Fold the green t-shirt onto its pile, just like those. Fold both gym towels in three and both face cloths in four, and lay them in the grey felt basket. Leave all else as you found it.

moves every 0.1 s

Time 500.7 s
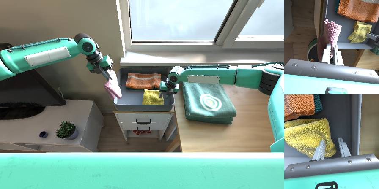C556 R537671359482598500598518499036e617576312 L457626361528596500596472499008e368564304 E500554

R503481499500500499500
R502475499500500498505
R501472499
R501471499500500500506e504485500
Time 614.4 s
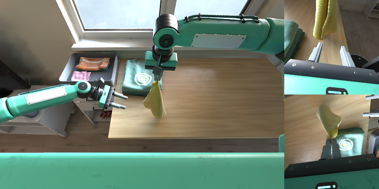C556 R518601337500599510400499508005e610546318 L479640330590542491490499400049e359592283 E500554

L532514510500504494493
L530513510500503495500
L527512508499503496500
L520508505500502497500
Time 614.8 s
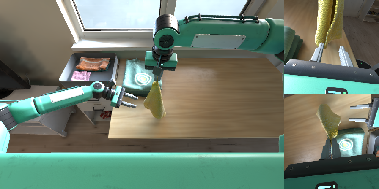C556 R518601337500599510400499508005e609546318 L494647335593533484484499401042e371603291 E500554

L512505503500501498500
L505502501
L502499500500500499497
R500499499 L500499499501500500497
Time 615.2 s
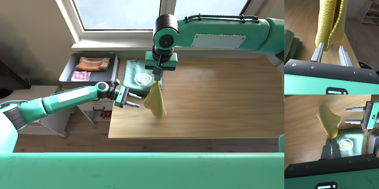C556 R518601337500599510400499508005e609546318 L497649336594531483482500402039e374606292 E500554

hold
L500499499500500500500
hold
hold
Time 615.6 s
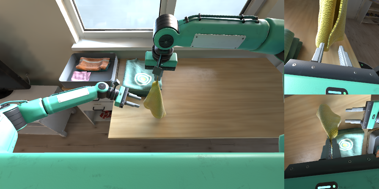C556 R518601337500599510400499508005e609546318 L497649336594531483482500402039e374606292 E500554

hold
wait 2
L501500499
hold
L503502498
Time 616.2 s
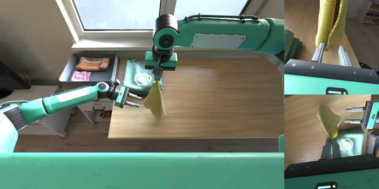C556 R517601337500599510400499508005e609546318 L498649336594531483482500402039e374606292 E500554

L504503498e504500504
L506504498
L507504498
L508503498
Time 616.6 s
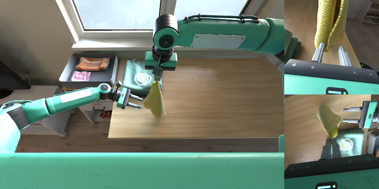C556 R517601337500599510400499508005e609546318 L500651335594531483482500402039e376607293 E500554

L508502498500499500497
L508502498
L509502498
L509501498
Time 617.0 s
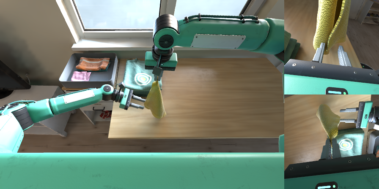C556 R517601337500599510400499508005e609546318 L504652335594531484483500401036e378608294 E500554

L508501496500500500497
L506501493
L506501492
L506500492
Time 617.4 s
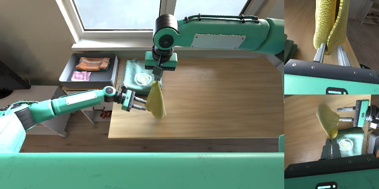C556 R517601337500599510400499508005e609546318 L506653333594531484483500401033e379610294 E500554

L505500492501500500497
L504500493
L503500494
L502499495
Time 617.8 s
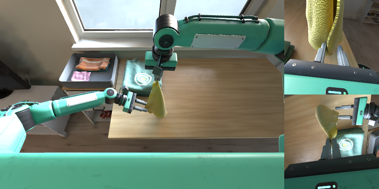C556 R517601337500599510400499508005e609546318 L508653330594531484483500401030e380610294 E500554

L501499497
hold
hold
hold
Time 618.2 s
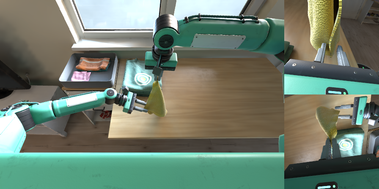C556 R517601337500599510400499508005e609546318 L508653329594531484483500401030e380610294 E500554

hold
hold
hold
hold
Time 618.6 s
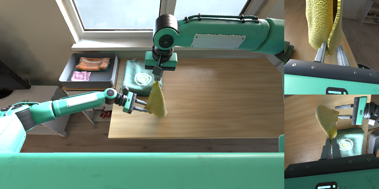C556 R517601337500599510400499508005e609546318 L508653329594531484483500401030e380610294 E500554

hold
hold
hold
hold
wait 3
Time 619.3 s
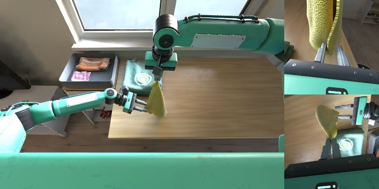C556 R517601337500599510400499508005e609546318 L508653329594531484483500401030e380610294 E500554

hold
hold
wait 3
L501500499499501501494
L502501499499501501486e503498505
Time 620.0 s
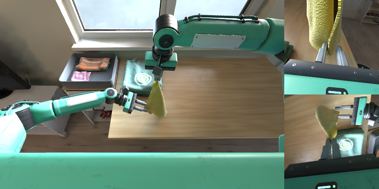C556 R517601337500599510400499508005e609546318 L509654329593531483482500402017e380610294 E500554

L502501500e503499504
L502500500500500500492e503501502
Le503501501
L501500499500500500503
